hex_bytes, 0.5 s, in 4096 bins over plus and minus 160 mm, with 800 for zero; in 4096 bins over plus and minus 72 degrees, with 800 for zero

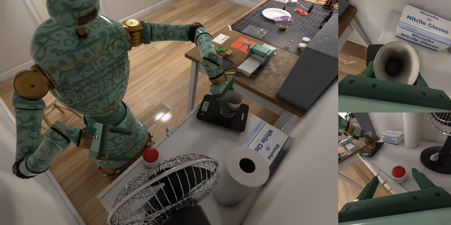R -157 581 315, 88 47 8, 10 0 -100, 91. L 257 623 534, 49 80 -35, -59 1 -81, 73. Camera 709, -1 79 62, 100 2 0

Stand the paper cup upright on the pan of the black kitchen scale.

8008008008008008002C38007FA8097FF8037FD000
